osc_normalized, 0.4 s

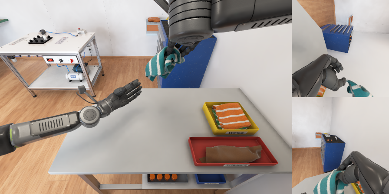R 520 -80 402, 50 22 -84, 74 -62 28, 1, tips 10 35 125, 17 49 125, 4 53 127, -13 48 122, -28 49 110. L 542 43 247, 29 -83 48, -82 4 57, 24, tips 15 -28 124, 21 -66 125, 4 -67 125, -12 -67 122, -27 -69 109. Base. Head 0 40. Camera 103 1 573, 73 0 -68, 0 -100 0

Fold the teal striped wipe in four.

[0.000, 0.000, 0.000, 0.000, 0.000, 0.000, 1.00, 0.000, 0.000, 0.000, 0.000, 0.000, 0.000, 0.000, 0.000, 0.000, 0.000, 0.000, 0.000, 0.000, 0.000, 0.000, -0.023, -0.091, -0.036, -0.137, -0.207, 0.093, 0.49, 0.000, 0.000, 0.000, 0.000, 0.000, 0.000, 0.000, 0.000, 0.000, 0.000, 0.000, 0.000, 0.000, 0.000, 0.000, 0.000, 0.000, 0.000, 0.000, 0.000]
